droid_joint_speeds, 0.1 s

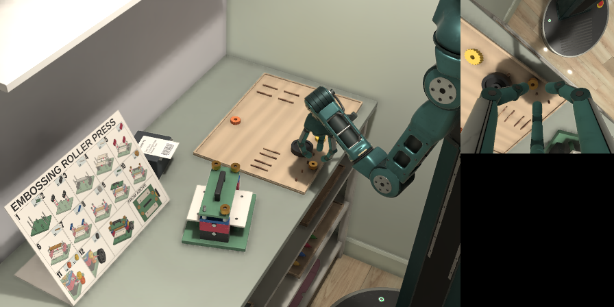R joints 69 9 113 -37 -101 -128, 150 -357 78, 0 0 -100, 71 70 0, 33, tips 0 -25 152, 21 12 153, -22 12 152. Torso joints 695. Base. Camera 1025 823 1303, -34 -68 -65, -90 44 1

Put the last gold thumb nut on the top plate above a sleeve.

[0.00, 0.00, 0.00, 0.00, 0.00, 0.00, 0.78, 0.000, 0.000, 0.000, 0.000, 0.000, 0.000, 0.000, 0.000, 0.000, 0.000, 0.056, 0.000, -0.17]
